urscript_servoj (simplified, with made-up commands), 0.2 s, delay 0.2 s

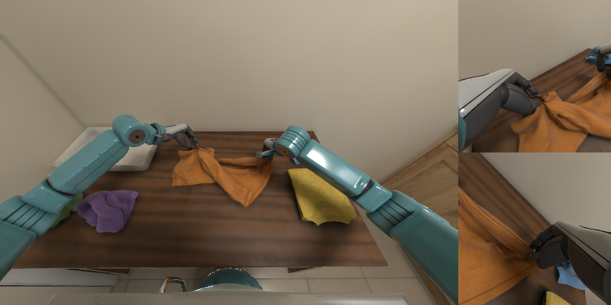R joints 49 31 -52 103 25 -83 51, 539 -156 861, -4 0 -100, 100 0 -4, 0, tips 17 44 122, 22 57 125, 4 53 124. L joints 48 41 -43 104 56 -58 40, 547 132 932, -4 -47 -88, -98 20 -6, 0, tips 16 -48 121, 23 -57 126, 3 -53 124. Torso joints 300. Base. Head 0 49. Camera 149 0 1353, 66 0 -75, 0 -100 0
right: servoj([0.8627, 0.5400, -0.9085, 1.7945, 0.4330, -1.4444, 0.8916])
right: rq_move(255)
right: set_thumb([0.017, 0.044, 0.122])
right: set_index([0.022, 0.057, 0.125])
right: set_middle([0.004, 0.053, 0.124])
left: servoj([0.8433, 0.7141, -0.7474, 1.8081, 0.9789, -1.0110, 0.7043])
left: rq_move(255)
left: set_thumb([0.016, -0.048, 0.121])
left: set_index([0.023, -0.057, 0.126])
left: set_middle([0.003, -0.053, 0.124])
set_torso([0.300])
set_base([0.000, 0.000, 0.0000])
set_head([-0.0007, 0.8495])

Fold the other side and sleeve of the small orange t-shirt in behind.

right: servoj([0.9313, 0.4935, -0.9163, 1.6535, 0.5261, -1.4535, 0.8358])
right: set_thumb([0.020, 0.074, 0.105])
right: set_index([0.019, 0.033, 0.113])
right: set_middle([0.005, 0.043, 0.119])
left: servoj([0.9511, 0.6255, -0.7696, 1.5834, 1.1059, -1.0661, 0.5753])
left: set_thumb([0.020, -0.075, 0.105])
left: set_index([0.019, -0.032, 0.113])
left: set_middle([0.005, -0.043, 0.119])
set_head([0.0012, 0.8501])
